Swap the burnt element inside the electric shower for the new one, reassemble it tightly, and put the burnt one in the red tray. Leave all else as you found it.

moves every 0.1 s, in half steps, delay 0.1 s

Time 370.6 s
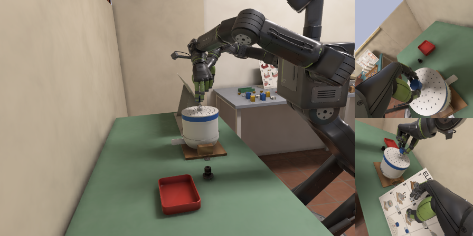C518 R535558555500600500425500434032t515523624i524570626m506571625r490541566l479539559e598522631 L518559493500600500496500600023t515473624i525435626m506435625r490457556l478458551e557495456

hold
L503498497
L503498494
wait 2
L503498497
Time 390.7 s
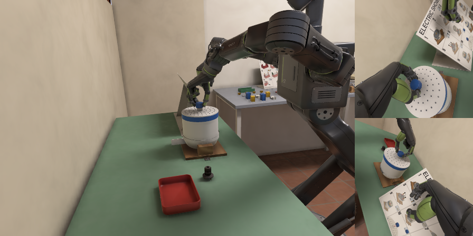C518 R535558555500600500425500434032t515523624i524570626m506571625r490541566l479539559e598522631 L518565492500600500573499432024t515472624i524434626m506434625r490458556l478458551e567503406

L503496500500574500500t501487497i499508498m500506498e484574482
L504496499499578501500e475592493
L504496499499586501500t502485496m500507498
L504498499500592500500t502486497m500506498
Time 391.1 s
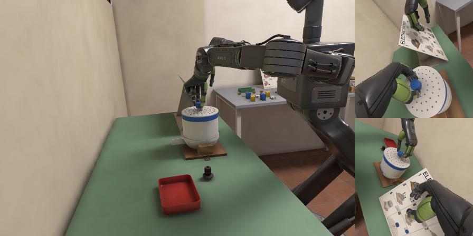C518 R535558555500600500425500434032t515523624i524570626m506571625r490541566l479539559e598522631 L518565492500600499522499403024t515473624i524434626m506434626r490457556l478458551e563519405

L504498499500598500500t502486496m500507497
L504498499500602500500t502484495i499510497m500508497
L504498499499606501500t502486496i499509497m500507497e459512588
L503498497499606501500t502484495m500508497
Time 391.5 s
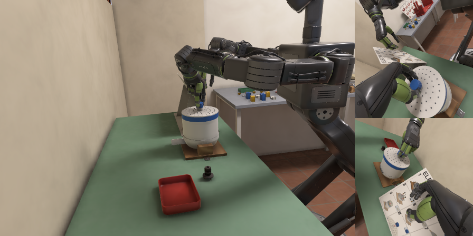C518 R535557555500600500425500434032t515523624i524570626m506571625r490541566l479539559e599521631 L518565492500600500449500414024t514473624i524434625m506434625r490457556l478458551e554525420

L503496497499606501500t503481494i498510497
L503496497499600501500t503484495i498509497e476490607
L503496497497584500500t503481495i498510498m500508497e488476593
L504496496497572500500t502480494i499511497m500508497e499458575
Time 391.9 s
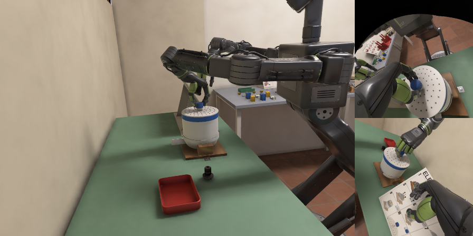C518 R535558555500600500425500434032t515523624i524570626m506571625r490541566l479539559e599522631 L518565493501600501405501470023t516473624i524434625m506435625r490457556l478458551e549523441

L504496496499562501500e505442564
L503496494497538503500
hold
Lt501481494i498509497m500506497e501492507
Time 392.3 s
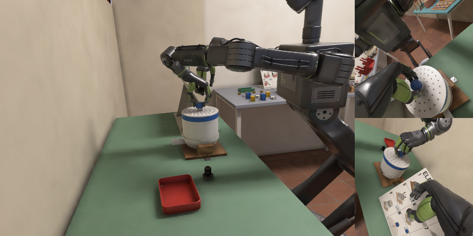C518 R535558555500600500425500434032t515523624i524570626m506571625r490541566l479539559e598522631 L518565493501600500400501499023t516473624i524435625m506435625r490457556l478458551e549516449

Lt501479493m500507497
hold
Lt501484496i499508498m500506498
L503496494499498501500t500495499i500503499m500502499
L503496494499492501500t500501500i500499500m500499500
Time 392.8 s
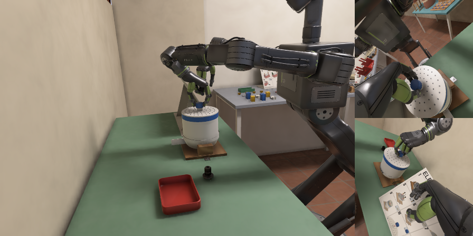C518 R535558555500600500425500434032t515523624i524570626m506571625r490541566l479539559e598522631 L518565493501600500400501499024t515473624i524434625m506435625r490457556l478458551e550515449

L503496494500474500500t500503500i500497500m500497500
L502496496500454500500t500505500i500495500m500495500
L500498494501428501500t501504500i500494500m500493500r500500503l500502504e507494437
L502500496501404501500m500496500r500501503l500501503
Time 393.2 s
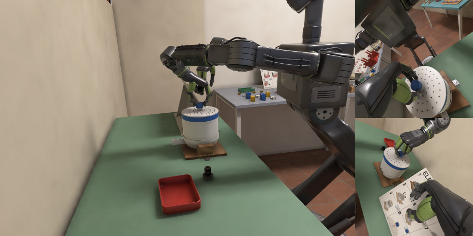C518 R535557555500600500425500434032t515523624i524570626m506571625r490541566l479539559e598522631 L518564493500600500404500474032t515478624i524430625m506431625r490457556l478458551e550515440

L504498496500394500500t500501500r500502507l501502506
L504496499503392500500r500501503
L504496499503394500500l500500503
L504498499501392501500r500500502l500500502
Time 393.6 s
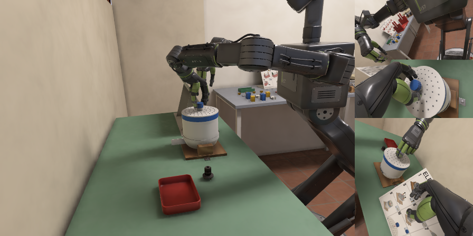C518 R535557555500600500425500434032t515523624i524570626m506571625r490541566l479539559e599522631 L518565492500600499451499413037t515480624i524427625m506427625r490459562l479461557e557513418

L503498500501396501500l500500502e548456437
L503496500504400502500
L501496499504410502500r500500502e544426483
L501498499501420501500
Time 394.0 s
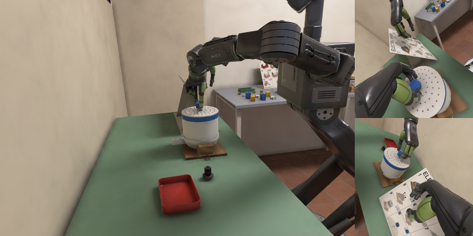C518 R535558555500600500425500434032t515523624i524570626m506571625r490541566l479539559e598522631 L519564492501600500525499403037t515480624i524427625m506428625r490459564l478461559e567500409

L501500501500426500500r500500502
L503498503501434501500r500501501
L503496500501442501500r500501501e538402585
L503498500501446499500e536416592
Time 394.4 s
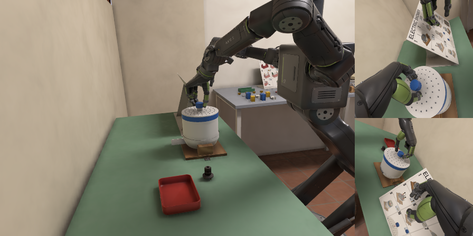C518 R535558555500600500425500434032t515523624i524570626m506571625r490541566l479539559e598522631 L518565493500600500571500429037t515480624i524427625m506428625r490460566l479461559e575479421

L503498497501446499500e526446574
L503498497500438500500e512472554
L500498497500432500500e496492537
L499498499500428500500e481510526
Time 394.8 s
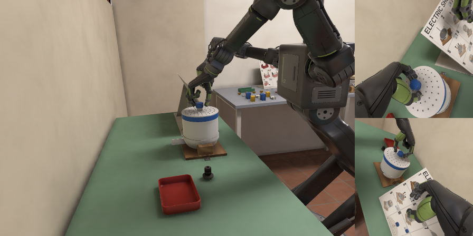C518 R535558555500600500425500434032t515523624i524570626m506571625r490541566l479539559e598522631 L519565492500600500594500466037t515480624i524427625m506428625r490460566l479461559e578471434

L500498500500414500500e464526526
L501498499501400499500e449540531
L501498499501394499500e439554537
L501500499500392500500e433570540
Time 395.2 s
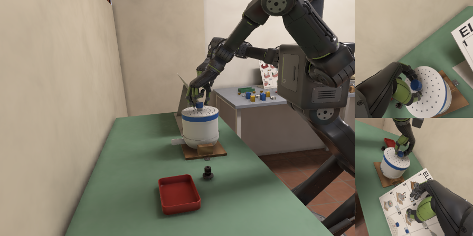C518 R535557555500600500425500434032t515523624i524570626m506571625r490541566l479539559e598522631 L518564492500600500595500532037t515480624i524427625m506428625r490460566l479461559e569479440

L501500499500392500500e435582544
L503500497501392499500
L504500496500392497500
L503498497500398497500e485528566
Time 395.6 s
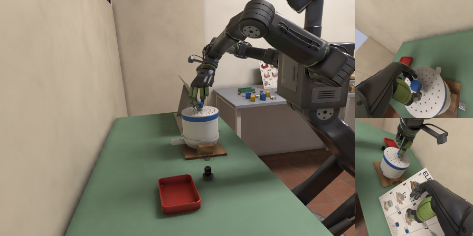C518 R535558555500600500425500434032t515523624i524570626m506571625r490541566l479539559e598522631 L518564492499600500541500591037t515480624i524427625m506428625r490460566l479461559e559492451

L503498497501434499500
L503498497500476500500
hold
hold
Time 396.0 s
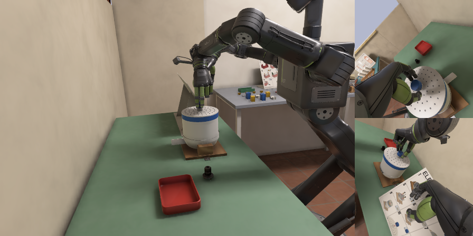C518 R535558555500600500425500434032t515523624i524570626m506571625r490541566l479539559e598521631 L518564492500600499502501600037t515480624i524427625m506428625r490460566l479461559e558494456

L501498499501466501500t500495500i500504500m500505500
L500498500503432500500i500505500
L501500501501428499500m500505500
L501500499500440500500t500496500i500505500m500505500
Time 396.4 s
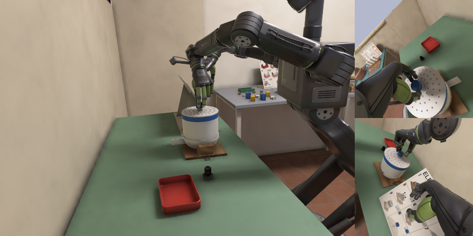C518 R535557555500600500425500434032t515523624i524570626m506571625r490541566l479539559e598522631 L518564493500600500470500596029t515476624i524431625m506431625r490460566l479461559e555499460

L503500497500456500500t500496500i500505500m500501500e503502524
L506498497500476500500t500501500i499505500e513482532
L504496499500506500500t501493498i499502499m500504498r500500499
L503498497500536500500t502485496i498505498m500508497r500500497l500500497e498502486
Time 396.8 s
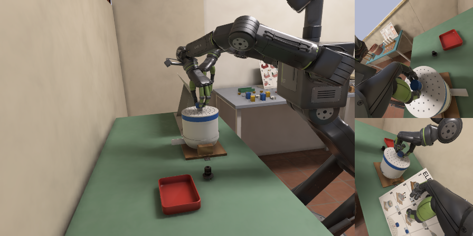C518 R535558555500600500425500434032t515523624i524570626m506571625r490541566l479539559e598522631 L518564493500600499446501584028t515476625i524434626m506432626r490460566l479461559e557497464

L503498497500568500500t502479494i498508497m500511496l501500497e494502464
L502498496500592500500t500479494i499510497r500500497
L502496496500604500500t499482495i499508498m500508497r500500497l501499498
L503496497500606500500t500480494i499509498m500509497l500500498
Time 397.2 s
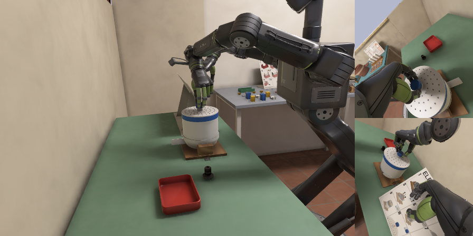C518 R535558555500600500425500434032t515523624i524570626m506571625r490541566l479539559e598522631 L518565493500600500499500600024t516473624i524434625m506434625r490460563l479461556e558494455

L501496499500604500500r500500497l500500498
L501498499501604501500t499480494r500500497l500500498
L503498497501604501500l500499498
L503498497500602500500
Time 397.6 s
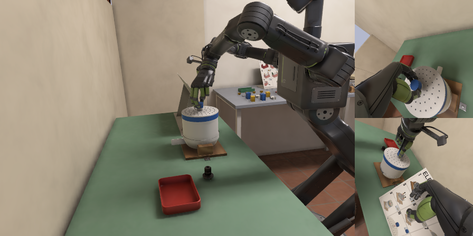C518 R535557555500600500425500434032t515523624i524570626m506571625r490541566l479539559e598522631 L518565493500600500571500571024t516473624i524434625m506434625r491460559l479460554e560491439

L503498497500602500500r499499498l500499498e517508407
L504498499500604500500
L504498499500604500500e520530404
L503498497500602500500r500498499l500499499
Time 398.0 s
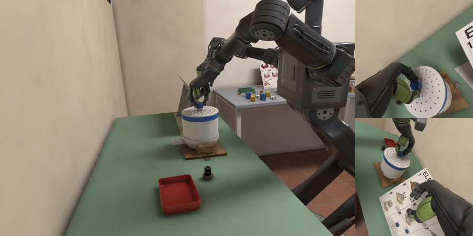C518 R535557555500600500425500434032t515523624i524570626m506571625r490541566l479539559e598522631 L518565493500600499600500500024t515473624i524434625m506433625r490459557l478459552e565494419

L503498497503592500500e518538431
L503498497503582500500
L503498497501576499500
L501498499501574499500
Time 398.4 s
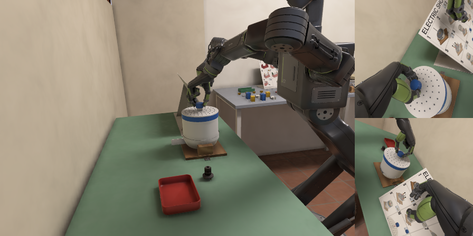C518 R535558555500600500425500434032t515523624i524570626m506571625r490541566l479539559e598522631 L518565492500600499577500437024t515473624i524434625m506433625r490458556l478458551e568503407

L501498499500574500500e482578481
L503498497500578500500t500487496i499506498m499507497r500499499e472594496
L503498497499584499500
L503498497500590500500m500508497
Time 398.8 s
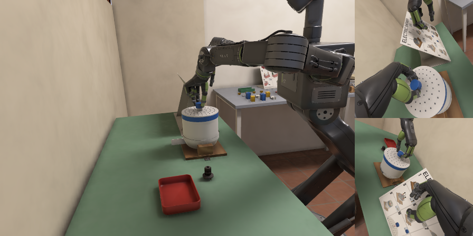C518 R535558555500600500425500434032t515523624i524570626m506571625r490541566l479539559e598522631 L519565492500600500530499405024t515473624i524434625m506432625r490457556l478458551e563519406

L501498499500596500500t500485496i499508498m500509497
L501498499500604500500t500482495i499509498m500510497
L501498499499604501500t501481494i499509497e459512588
L501498499499606501500
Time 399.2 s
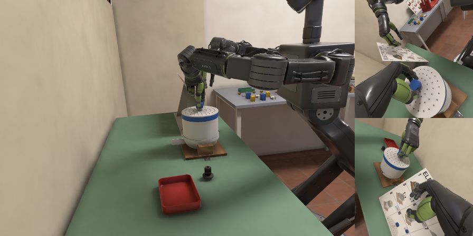C518 R535557555500600500425500434032t515523624i524570626m506571625r490541566l479539559e598522631 L518565492500600500458501409024t515473624i524434625m506433625r490457556l478458551e554525420

L501496499499606501500
L501496499499600501500t500481494e476490607
L503496497497584500500e488476590
L504496496496572501500t497481494e496456578
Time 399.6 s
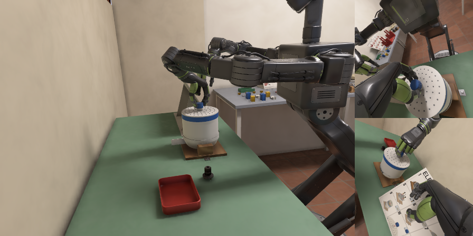C518 R535558555500600500425500434032t515523624i524570626m506571625r490541566l479539559e598522631 L518565493501600501407501463023t518473624i524434625m505434625r490457556l478458551e549524440

L504496496497564503500e505442564
L504494496500538503500t494481494
L502494496499514501500e503484521
hold
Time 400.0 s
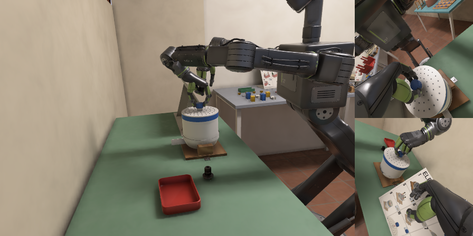C518 R535557555500600500425500434032t515523624i524570626m506571625r490541566l479539559e598522631 L518565493501600501400501498022t519472624i524434625m505435625r490457556l478458551e549516448

Lt492481494
Lt494486496i499507498m501505498
L504494496499498501500t498495499i500502500m500502500
L504494496500494500500t500501500i500499500m500499500
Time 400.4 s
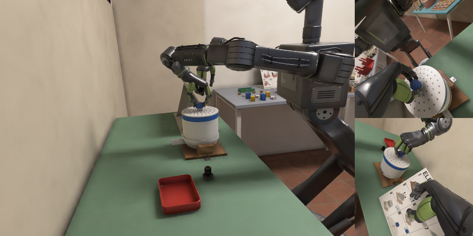C518 R535557555500600500425500434032t515523624i524570626m506571625r490541566l479539559e598522631 L518565493500600500400500498023t519472624i524434625m505435625r490457556l478458551e550515449

L504496496500478500500t500503500i500497500m500497500
L503498497500458500500t500504500i500496500m500496500
L502498496501438501500m500497500
L503498497501434501500i500499500e508494438
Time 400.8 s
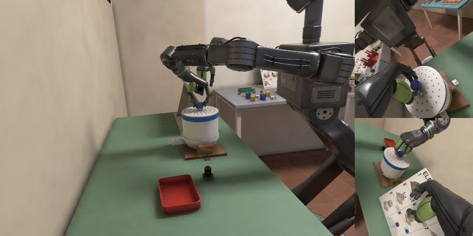C518 R535557555500600500425500434032t515523624i524570626m506571625r490541566l479539559e598522631 L518565493500600500403500475031t519476624i524430625m505431626r490457556l478458551e550516441

L503498497501456499500t498501500i500499500m500497499r500502504l500502504
Lt497501500i500499500m501498499r500501503l500501503
Lt497501500i500498500m501498500r500502507l501502506
Lt498501500r500501504
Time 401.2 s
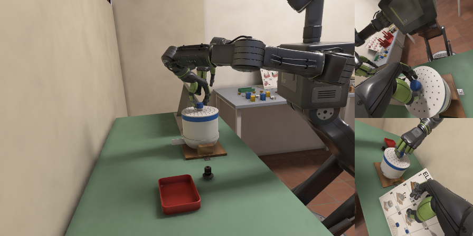C518 R535557555500600500425500434032t515523624i524570626m506571625r490541566l479539559e598522631 L518564492501600500413501451034t517478624i524429625m506428625r490458559l478459554e551515436

Ll500500503
Lt499501500r500500502l500500502
L502498496501480501500t499496500i499504500m500505500r500500504l500501503
L503498497501448501500l501501502
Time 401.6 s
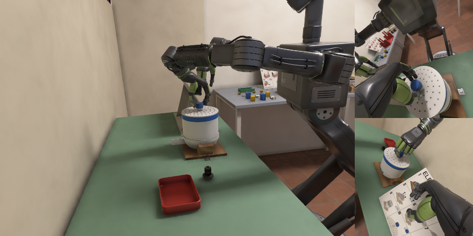C518 R535558555500600500425500434032t515523624i524570626m506571625r490541566l479539559e598522631 L518565493501600500414500449036t516478624i524428625m506428625r490459563l478460558e551515434

L504498496500430500500i500504500m500505500
L504498496500434500500t500496500i500504500m500505500
L503496497501448501500t500501500i500504500m500503500
L503496500503462500500i500504500m500501499
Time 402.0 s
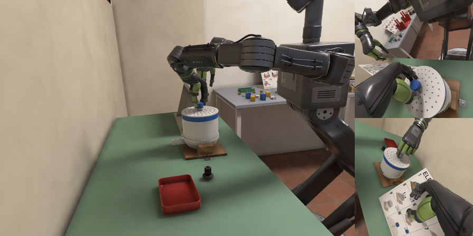C518 R535557555500600500425500434032t515523624i524570626m506571625r490541566l479539559e598522631 L519565492500600499446499416027t515475624i524433625m506432626r490459566l479461559e556514420

L501498499501488499500t501496499i500501500m500504498
L499498499500520500500t502486497i499504499m500507497r500500498l500499498
L499498499500548500500t502483496i499505498m500509497r500500497l500500497
L500498497500570500500t500486497i499507498l501500497
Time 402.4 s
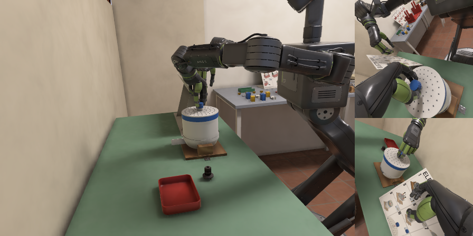C518 R535557555500600500425500434032t515523624i524570626m506571625r490541566l479539559e598522631 L518565492500600500446500416025t516473624i524434625m506433625r490459565l479461558e554515423

L501496499499582501500t498485496i499508498m500510497r500500497l501500497e476510583
L503496497499586501500t495484495i499510497m500511496r500500497
L503496497500584500500t493483495i499511497l500500498e485500590
L503496497500586500500t491483495r500500497l500500498
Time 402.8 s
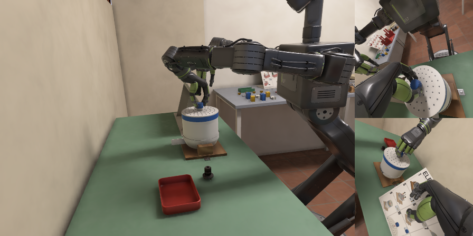C518 R535558555500600500425500434032t515523624i524570626m506571625r490541566l479539559e598522631 L518565493500600500408500462022t522471624i524433625m506435625r490460561l479461555e550517441

L504496496499568501500t490483494l500500498e498486568
L503496494497532500500t488483494r500500497l500499498
hold
L503496494500502500500t485483494r499499498l500499499
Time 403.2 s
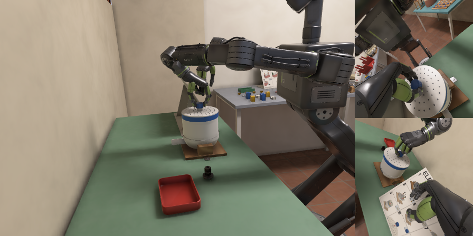C518 R535558555500600500425500434032t515523624i524570626m506571625r490541566l479539559e598522631 L518565493500600500400500498021t524471624i524433625m505436625r491460558l479460553e550515449

hold
Lt493492498i499506499m501504499
L503494494t501500500i499500500m500501500r501501501
Lt500502500i500498500m500498500
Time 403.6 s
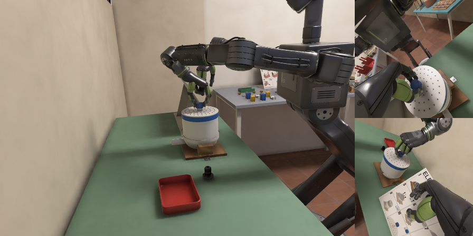C518 R535557555500600500425500434032t515523624i524570626m506571625r490541566l479539559e598522631 L518565493500600500400500498022t523471624i524433626m505435626r490459557l479459552e550515449

L504494496t500504500i500496500m500496499
L504478496500498500500t497506500i501495500m500493499r500500502l500500502e504482507
L503454494500492500500t493506500m501493499r499500503l500501503e508464509
L502454485501474501500t493504500i500498500m501496500r499501504e508462485
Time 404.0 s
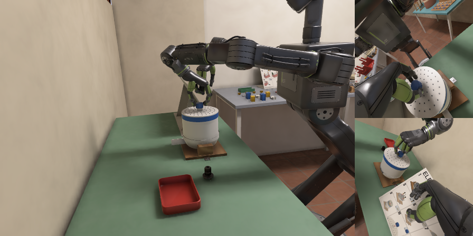C518 R535557555500600500425500434032t515523624i524570626m506571625r490541566l479539559e598522631 L518561492500600500400500497033t523476624i524428626m505429625r491460559l479459553e551511449

L503476465501448501500t494501500m501499500r500500502l501502503e509474437
L502500446501432499500r500500502l501502503e515488404
L501516434501426499500r500500502
L501526428501426499500t499500500l500500502e528518381
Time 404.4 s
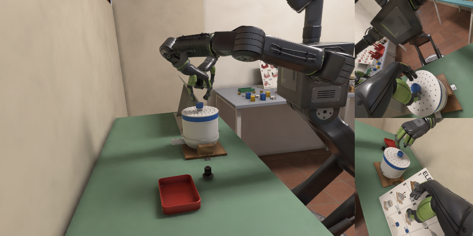C518 R535557555500600500425500434032t515523624i524570626m506571625r490541566l479539559e598522631 L518558484500600499409500458037t516479624i524427626m506427625r490460562l479462557e554507430

L501526428503426500500r500500502e536536377
L503526429501426501500e544534386
L501526428500426500500r500500502l500499501e555520397
L501528428500426500500r500499501e560514409
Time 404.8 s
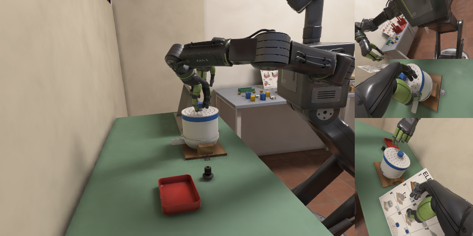C518 R535557555500600500425500434032t515523624i524570626m506571625r490541566l479539559e599522631 L518564468500600499446500416037t515479624i524427626m506427625r490460565l479462558e565513405

L503526429501428501500r500499501e567512416
L501526428503428500500l500500501e569512425
L501526428503426500500e572510433
L501526434500428500500e568510444
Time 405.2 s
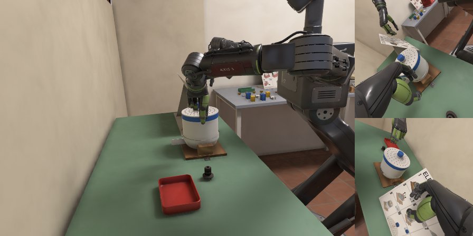C518 R535557555500600500425500434032t515523624i524570626m506571625r490541566l479539559e598522631 L518571453500600500499500400037t515479624i524427626m506427625r490460566l479461559e580515388

L502528438500426500500e565512453
L502530443500426500500e562520458
L502530452500428500500e554524467
L501534460500434500500e542530475
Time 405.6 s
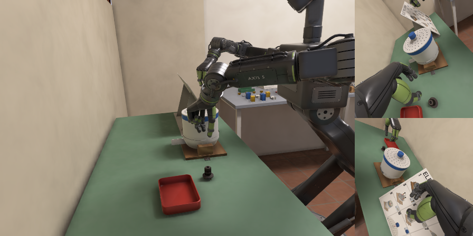C518 R535557554500600500425500434032t515523624i524570626m506571625r490541566l479539559e598522631 L518578439500600500553500415037t515479624i524427626m506427625r490460566l479461560e594519379

L501534469501446501500
L502534476500456500500
L502530485500466500500
L502524493500474500500e503516497
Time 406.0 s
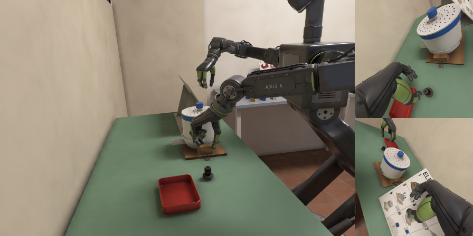C518 R535557554500600500425500434032t515523624i524570626m506571625r490541566l479539559e598522631 L518585433500600500581500441037t515479624i524427626m506427625r490460566l479461560e599523376

L501516499500480500500e503510497
L501510499500488500500
hold
hold
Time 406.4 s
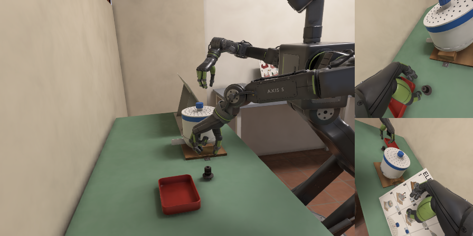C518 R535558554500600500425500434032t515523624i524570626m506571625r490541566l479539559e598522631 L518589432500600501588500452037t515479624i524427626m506427625r490460566l479461560e599525376

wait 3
L503498503
L503500503500498500500
hold
L501498501
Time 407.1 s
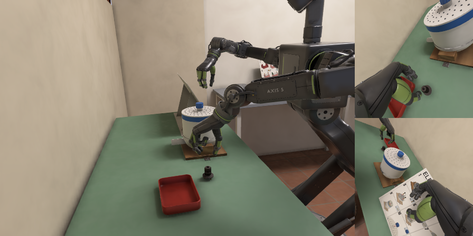C518 R535557554500600500425500434032t515523624i524570626m506571625r490541566l479539559e598522631 L518589432500600500588500453037t515479624i524427626m506427625r490460566l479461560e599525376

hold
L501502499i500501499
L501522499t500495499i500504499m500502499r500500499l500500499
L503542497t500499500i500502500m500502500r499500500l501500500
L501548499499500501500t500493499i500503500m500503499r500500499l500500499
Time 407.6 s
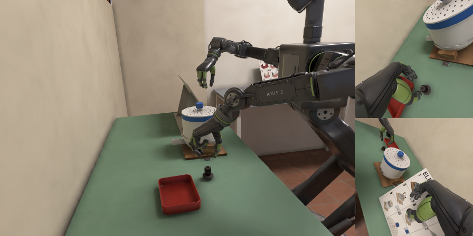C518 R535557555500600500425500434032t515523624i524570626m506571625r490541566l479539559e598522631 L518594432500600500588500453032t515476624i524430625m506428624r490460566l479461559e598526376

L501546499t501487498i499506499m500506499r500500497l501500498
L501536499t500498500i500501500m500501500r500500501l500499500e491516503
L501530499t500506501i500498500m500499501l500500501e496514501
L501520499t499509502i501496501r500500502e496508501
